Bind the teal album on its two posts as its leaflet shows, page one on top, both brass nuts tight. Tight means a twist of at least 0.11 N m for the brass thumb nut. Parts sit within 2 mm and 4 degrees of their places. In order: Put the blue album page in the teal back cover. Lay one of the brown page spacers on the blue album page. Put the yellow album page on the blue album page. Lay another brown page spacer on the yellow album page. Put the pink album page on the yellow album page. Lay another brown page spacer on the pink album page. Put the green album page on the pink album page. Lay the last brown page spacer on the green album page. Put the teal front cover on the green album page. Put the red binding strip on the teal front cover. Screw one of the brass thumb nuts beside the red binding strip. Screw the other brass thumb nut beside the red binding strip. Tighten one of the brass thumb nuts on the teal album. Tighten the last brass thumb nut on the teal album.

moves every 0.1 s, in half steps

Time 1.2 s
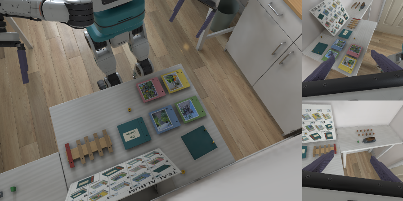C566 R369678345502567426400499496128e442631386 L537682419454567442420496560128e586667524

hold
hold
R496500502502502499500
R488500503502506499500
R481502506504510500500e495518489
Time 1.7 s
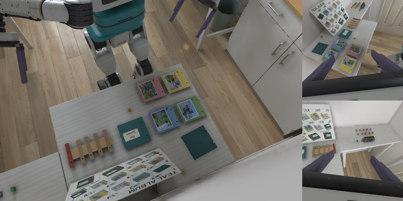C566 R368678345501568427400499499128e442631385 L537682419454567442420496560128e586667524

R473502509506512499500e493524483
R467500510508516499500e490524482
R462498512509520501500e490532481
R455498517512524502500e487536479
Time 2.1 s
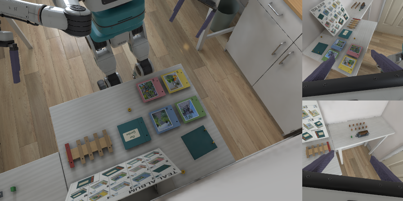C566 R361678347493572431400499510128e440637382 L537682419454567442420496560128e586667524

R450496519512528502500e484540478
R447492523512532502500e481546476
R444486526512536503500e478554474
R440480528512540508500e475560476
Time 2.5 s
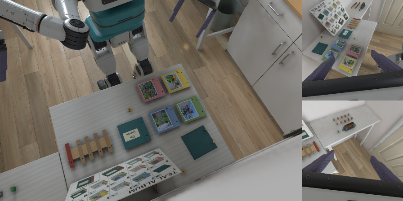C566 R350676353476578442406496533128e436647376 L537682419454567442420496560128e586667524

R441474530511542511500e471564478
R442468533510546513500e465568480
R445460534510550518500e464574481
R451450532508552523500e458574488
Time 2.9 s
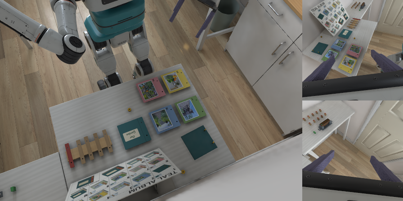C566 R337669360451578462424483563128e428662372 L537683419454567442420496560128e586667524

R460442528503552527500e453578492
R470436526501552532500e446582497
R481430521498552540500e447582503
R494426511494552546500e443580509
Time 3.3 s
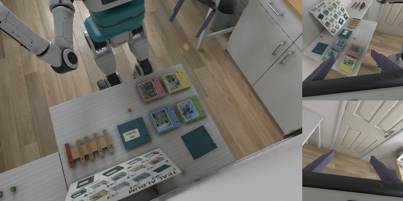C566 R330655365423563488461468586128e417679371 L537683419454567442420496560128e586667524

R510424502492548553500e433578516
R526424495489544561500e425576523
R544420490486540574500e421572529
R565410485486536589500e415562536
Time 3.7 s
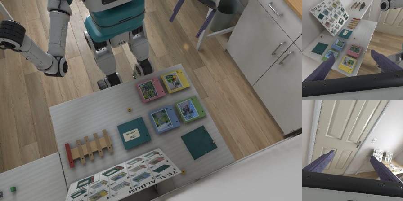C566 R338635364403513519515471595128e401695376 L537683419454567442420496560128e586668524

R595402479488530605500e409552541
R632408472493522621500e402540546
R661434468507522628500e396528551
R664472476524542618500e391508555
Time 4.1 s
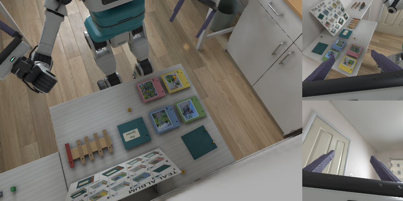C566 R368619358434433535547500588128e380704386 L537683419453567442420496560128e586668524

R649502497531576598500e391484551
R641518520516600578500e399462543
R651536538493598566500e415444530
R660562549476582560500e428430520
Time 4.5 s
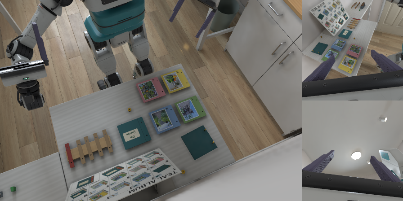C566 R401625363512413548584534542128e359697395 L537682419453567442420496560128e586667524

R651594557462564560500e438424518
R624624562454550556500e446420516
R588648564448538551500e452418520
R548662567444528548500e460416519
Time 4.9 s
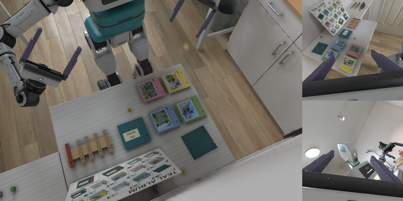C566 R425654376560447559569573496128e347681399 L537682419453567442420496560128e586668524

R509666568445518545500e463416526
R476662571444506541500
R453650574443494540500
R454624565443486535500e483442522
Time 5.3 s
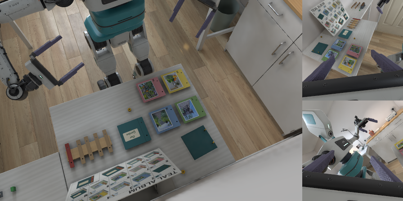C566 R419688391572493569543582463128e340663405 L537683419454567442420496560128e586667524

R470592547445480528500e488468518
R492568523445478524500e495490509
R509554501444480522500
R518542481444486517500
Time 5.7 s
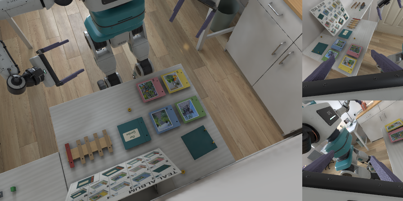C566 R418703395559535573537568437128e339659407 L537682419454567442420496560128e586667524

R523530466445490515500
R525522457446494512500
R525516452449496509500
R524508449453498507500
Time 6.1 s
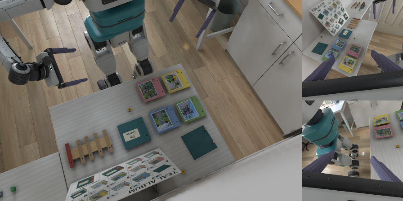C566 R423707387553562558536546418128e340660406 L537683419454567442420496560128e586667524

R521498448455500506500
R521492448458502503500
R521490452463502500500
R517486458470502500500
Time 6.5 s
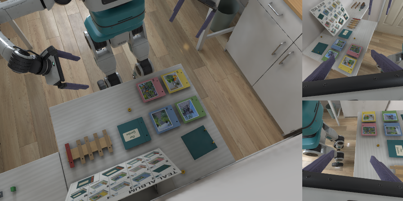C566 R427706375551579535534519408128e340661405 L537682419454567442420496560128e586667524

R512486462474502500500
R511486469478502499500
R509488476482502499500
R506490484488502498500
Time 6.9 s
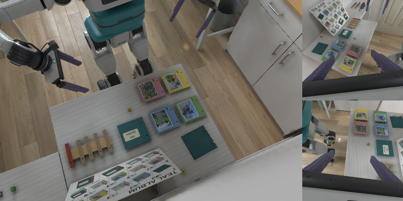C566 R430703368551584519533501406128e341661404 L537682419454567442420496560128e586667524

R505494491
R501498497498500501500
hold
hold
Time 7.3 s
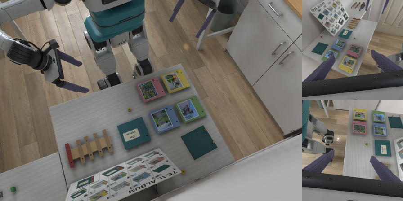C566 R430703367551584518533500406128e341661404 L537682419454567442420496560128e586667524

hold
B500500495
B500500481
B500500463
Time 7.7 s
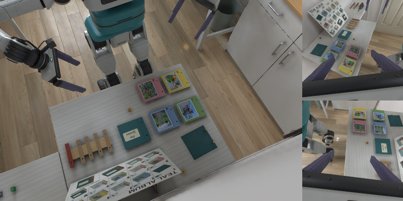C566 R426703368552584516529500404128e339662407 L535683416451567444422496563128e587667521

R497502499 L497500499 B500500448
B500500440
R498500501 L499500498 B500500438
B500500442
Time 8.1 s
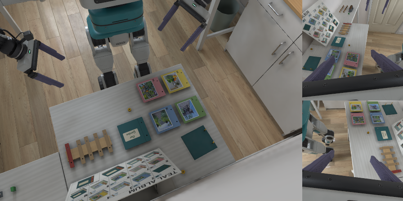C566 R407703374554584507514500401128e327661428 L522683403443567453433496574128e591668497

L500500500 B500500452
B500500467
B501500485
R504500498 L503500501 B508500498
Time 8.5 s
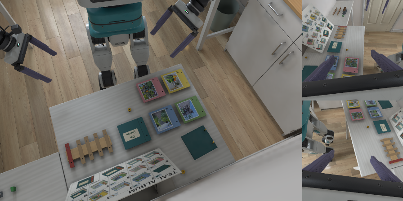C566 R395703379554584501503500400128e321661442 L513682396438567459442496581128e591668482

B522500502
B537500501
B548500500
B551500499
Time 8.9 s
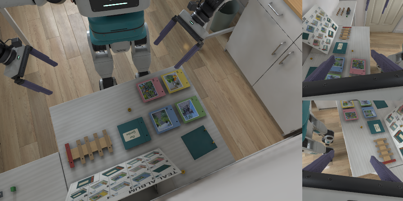C566 R400703362554584502503500400128e324662427 L517683380439567458441496581128e594667469

R500500500 B547500499
B537500500
B521500500
hold
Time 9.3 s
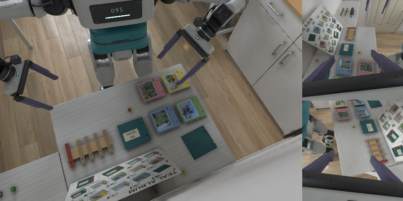C566 R402703348554584502503501400128e328662411 L520683366438567459442496581128e598667453

B499500500
B500500500
B502500500
B504500500
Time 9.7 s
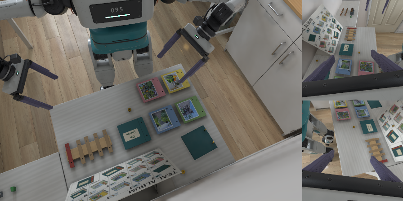C566 R402703349554584502503500400128e328662411 L520683366439567459441496581128e598667452

B505500500
B506500500
B506500500
B507500500
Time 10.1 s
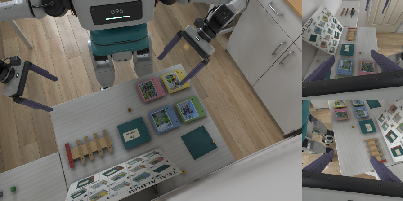C566 R403703347554584502503500400128e328662408 L520683364439567459441496581128e598667450

B508500500
B508500500
B509500500
B509500500
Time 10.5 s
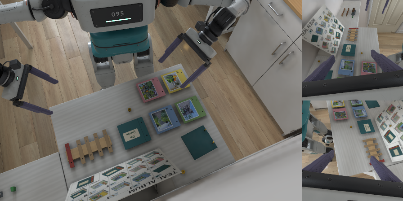C566 R404703343554584502503500400128e329662405 L521682361439567459441496581128e599667447

B510500500
B510500500
B510500500
B510500500
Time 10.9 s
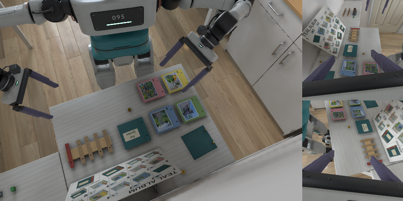C566 R404703339554584502503500400128e330662401 L522683356439567459441496581128e600667442

B511500500
B511500500
B511500500
B510500500
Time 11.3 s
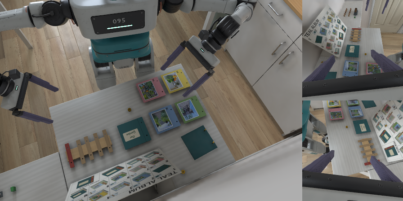C566 R406703334554584502503500400128e331662396 L523683351439567459441496581128e601667438

B510500500
B510500500
B510500500
B509500500
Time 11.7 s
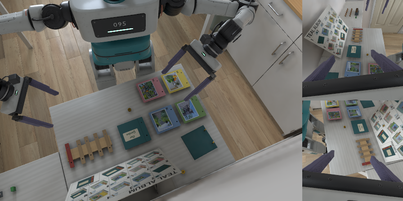C566 R407703329554584502503500400128e332662392 L524683347439567459441496581128e602667433

B509500500
B508500500
B507500500
B507500500
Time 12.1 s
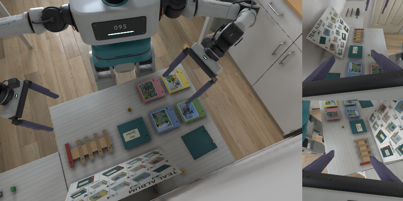C566 R407703326554584502503500400128e333662388 L525683343439567459441496581128e603667430

B506500500
B505500500
B504500500
B504500500
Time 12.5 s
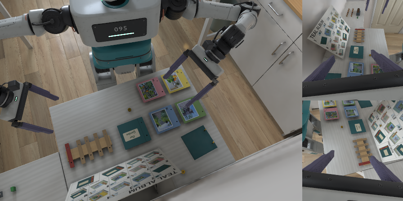C566 R408703324554584502503500400128e333662386 L525683342438567459441496581128e603667428

hold
B502500500
hold
hold
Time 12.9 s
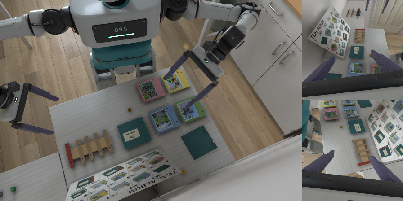C566 R408703323554584502503500400128e333662385 L525683341438567459441496581128e603667427

hold
hold
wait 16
B500500502
B501500506
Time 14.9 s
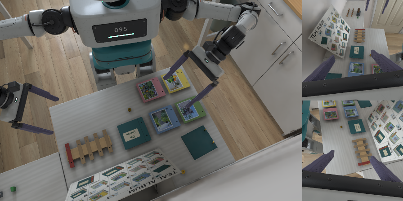C566 R408703323554584502503500400128e333662385 L525683341439567459441496581128e603667427

B501500509
B501500512
B502500514
B502500515
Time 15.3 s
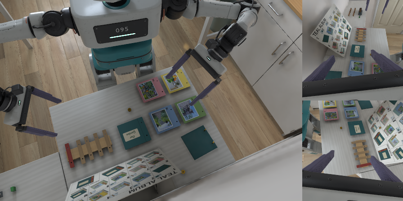C566 R411703321554584504506500400128e335662379 L528682342440567457439496579128e603667431

B502500516
B502500516
B502500515
B501500513
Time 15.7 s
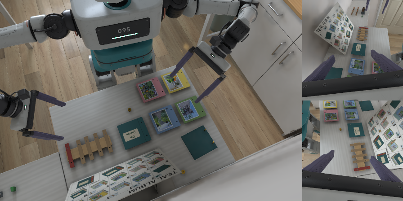C566 R418703317554584506512500401128e338662372 L533682345442567454435496576128e604667437

B501500510
B501500508
hold
B500500502
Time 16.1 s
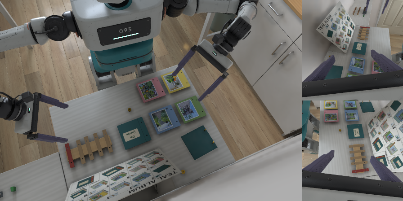C566 R420703316554584508514500401128e340662369 L535683346443567452433496574128e603667440

hold
hold
hold
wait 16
B500500501
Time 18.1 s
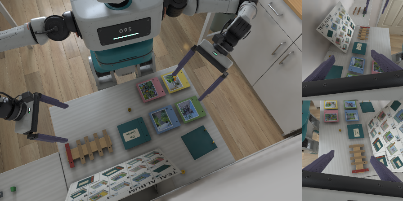C566 R421703316554584508514500401128e340662369 L535683346443567452433496574128e603667440

B500500503
B500500505
B500500507
B500500508
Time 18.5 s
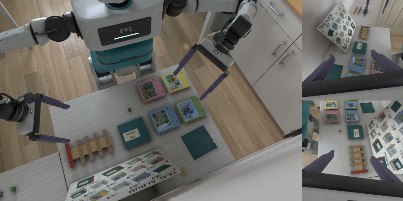C566 R422703315554584509516500401128e340662367 L537683347444567451432496573128e603667442

B500500510
B500500511
B500500513
B500500514
